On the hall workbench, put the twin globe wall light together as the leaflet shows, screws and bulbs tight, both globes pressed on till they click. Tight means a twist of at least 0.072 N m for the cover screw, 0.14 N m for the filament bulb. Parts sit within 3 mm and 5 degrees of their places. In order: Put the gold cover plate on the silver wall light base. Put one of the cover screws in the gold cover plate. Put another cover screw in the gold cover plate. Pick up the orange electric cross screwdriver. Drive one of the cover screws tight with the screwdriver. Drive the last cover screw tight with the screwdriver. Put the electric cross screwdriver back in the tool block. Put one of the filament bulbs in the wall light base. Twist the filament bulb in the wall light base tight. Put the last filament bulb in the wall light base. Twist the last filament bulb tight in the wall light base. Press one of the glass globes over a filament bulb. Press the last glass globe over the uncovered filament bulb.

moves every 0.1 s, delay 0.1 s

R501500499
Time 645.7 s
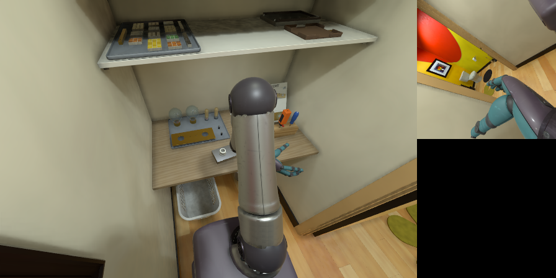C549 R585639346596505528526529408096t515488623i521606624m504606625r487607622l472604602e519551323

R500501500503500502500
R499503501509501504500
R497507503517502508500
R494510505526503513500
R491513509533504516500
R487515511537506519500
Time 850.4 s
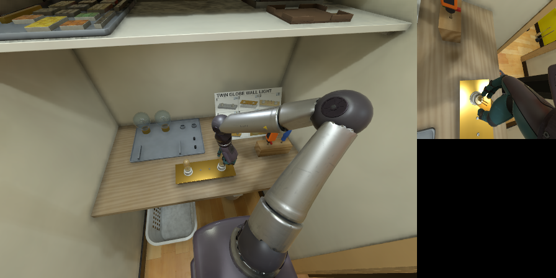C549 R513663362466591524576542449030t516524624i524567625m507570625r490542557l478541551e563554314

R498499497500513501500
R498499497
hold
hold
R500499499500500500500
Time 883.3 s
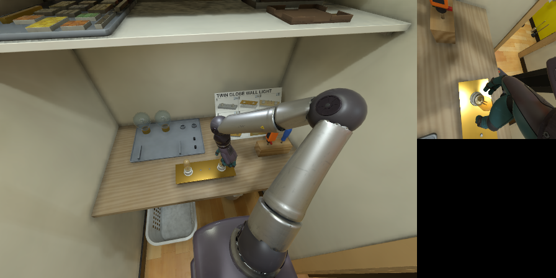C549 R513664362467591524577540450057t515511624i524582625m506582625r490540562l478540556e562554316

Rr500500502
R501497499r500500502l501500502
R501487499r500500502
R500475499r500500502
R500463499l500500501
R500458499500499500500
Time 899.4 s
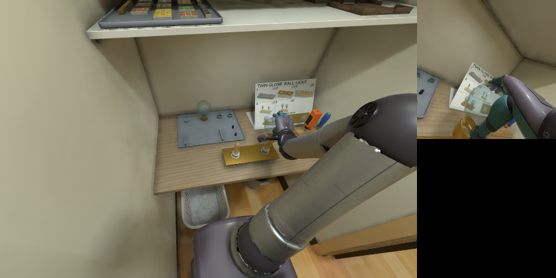C549 R576637390512579561515438577096t516485621i521602625m504600626r487598622l472600605e560539288

R500544499
R499536498
R499527498
R499520498
R499515498
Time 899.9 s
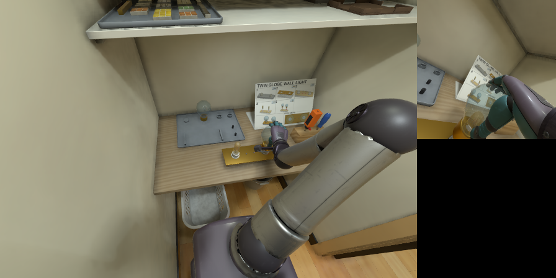C549 R576652390512579561515438577096t516486621i521602625m504600626r488598622l472600605e570549299

R500510499
hold
hold
hold
hold
R499506499
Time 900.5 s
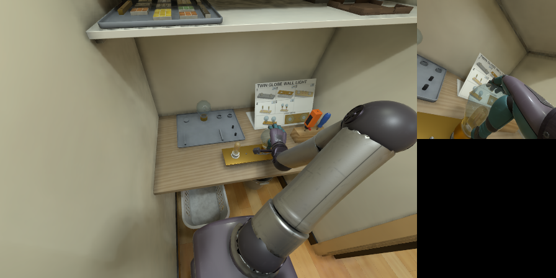C549 R576656390512579560515438577096t515486621i521601625m504600626r488599622l472600605e573552302

R499513499e511512507
R499520499
R500523499500500500500t498511502r501494501
R500522499
R499525499
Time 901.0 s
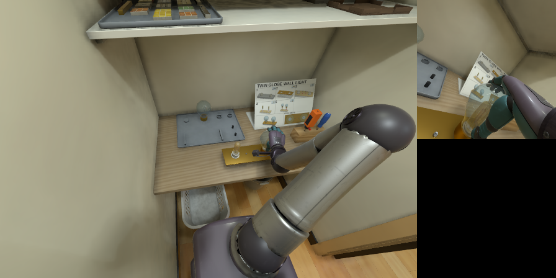C549 R576660391513578561515438577096t514486621i521603625m504600626r487599622l472600605e576556305

R500525499t502518503i499488503m500493500r500497500
hold
hold
hold
hold
R500512500
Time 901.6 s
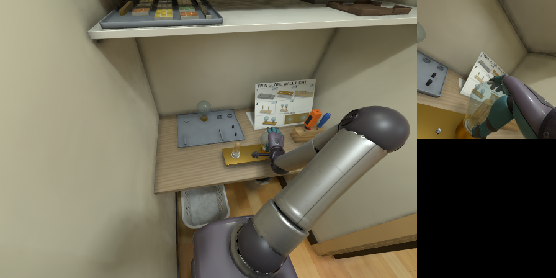C549 R577662391513578562514437576096t514489622i522610622m504603626r486602621l472600605e578558308

R500505500
R500500500
R500496500
R500496500
hold
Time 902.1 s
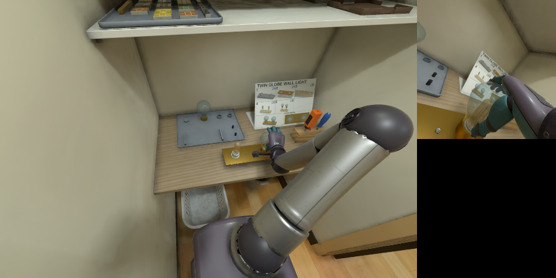C549 R576661390513579560514438577096t515489623i522607623m504602626r486601621l472600605e576556306

Ri499486504m500492500
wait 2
Rt501509502i499493502m500496500r501498500
R499498500t499500500i500499500m500499500r500499500
Rt500498500i500502499m500502500r500502500l500502499
R499496498t500497499i500504497m500504499r500503500l500503498
R498489492t501494497i500511493m500511495r501511497l500510493
R496480484t501487492i500516489m500517491r501514494l500515489
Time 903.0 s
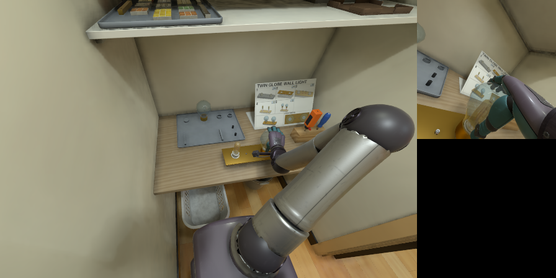C549 R576661390512579560515438577096t514483621i522609622m504604625r486603621l472602604e576556305

R495469475t502486490i499511493m500513492r501511494l500515489
R493462470t498493495i499503499m500508495r501510494
R493464473499499500500t499500499l499505496
R493471480497497500500
R491479493495495501500i500499500l500501499
